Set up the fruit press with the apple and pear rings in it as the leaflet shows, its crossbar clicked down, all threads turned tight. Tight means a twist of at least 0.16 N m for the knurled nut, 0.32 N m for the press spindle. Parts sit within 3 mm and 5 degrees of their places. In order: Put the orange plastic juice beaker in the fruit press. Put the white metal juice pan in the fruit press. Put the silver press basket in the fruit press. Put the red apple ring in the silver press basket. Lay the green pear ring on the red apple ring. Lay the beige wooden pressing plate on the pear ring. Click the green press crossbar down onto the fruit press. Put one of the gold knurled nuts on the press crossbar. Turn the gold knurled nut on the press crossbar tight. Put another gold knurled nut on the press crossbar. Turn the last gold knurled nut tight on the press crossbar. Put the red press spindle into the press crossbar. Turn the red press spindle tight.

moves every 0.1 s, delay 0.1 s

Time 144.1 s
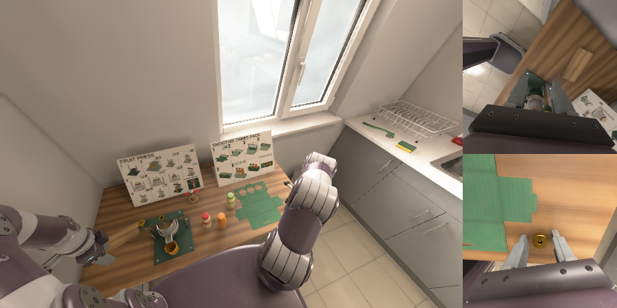C545 R589719354500600500584500554048e573597330 L391661283500600500430500572046e422546259

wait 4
R500499499500500500491
hold
hold
R498483499501499500500
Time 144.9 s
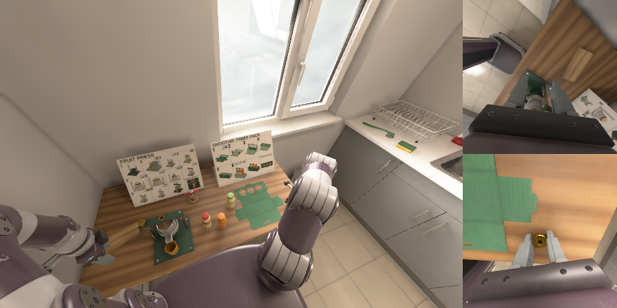C545 R589719354499600500584501554029e573598330 L391661283500600500430500572046e422546259

R495469498501497500500
R486467496500490500500
R477474494499482500500
R470479493499476500500
